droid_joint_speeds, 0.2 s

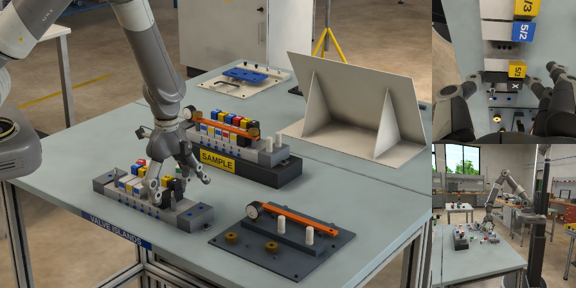R joints 25 37 20 126 -41 26 -5, 476 -49 65, 0 0 -100, 93 38 0, 68, tips 0 -49 176, 30 94 176, 0 43 178, -30 105 172. Torso joints 880. Base. Camera -142 -1549 938, 41 81 -42, 89 -46 -2

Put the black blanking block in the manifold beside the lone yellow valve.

[0.02, -0.03, 0.02, 0.01, 0.01, 0.03, -0.03, 0.54, 0.000, -0.044, 0.003, 0.000, 0.000, 0.000, 0.000, 0.062, 0.008, 0.000, 0.000, 0.000, 0.000, 0.000, 0.000, 0.00]
